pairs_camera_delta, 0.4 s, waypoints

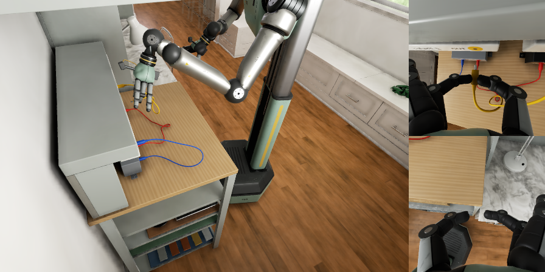R -99 -414 1328, -64 70 33, -53 -71 47, 24, tips 0 -22 129, 23 102 129, 0 20 130, -23 103 129. L -262 -135 897, -35 88 31, -41 -44 80, 7, tips 0 9 128, 23 -104 128, 0 -15 130, -23 -101 131. Base. Camera 783, 5 -70 -71

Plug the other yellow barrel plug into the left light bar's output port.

R: position x=+1 y=+0 z=+0 rotation rx=+0.0 ry=-0.1 rz=+0.1 grip=+1 thumb thumb_x=+0 thumb_y=+0 thumb_z=+0 index index_x=+0 index_y=+0 index_z=+0 middle middle_x=+0 middle_y=+0 middle_z=+0 ring ring_x=+0 ring_y=+0 ring_z=+0 | L: position x=-5 y=+2 z=-2 rotation rx=-0.2 ry=-0.2 rz=+0.4 grip=-7 thumb thumb_x=+0 thumb_y=-13 thumb_z=-10 index index_x=+0 index_y=+0 index_z=+0 middle middle_x=+0 middle_y=+21 middle_z=-13 ring ring_x=+0 ring_y=+0 ring_z=+0 | base forward=+0 left=+0 turn_left=+0.0
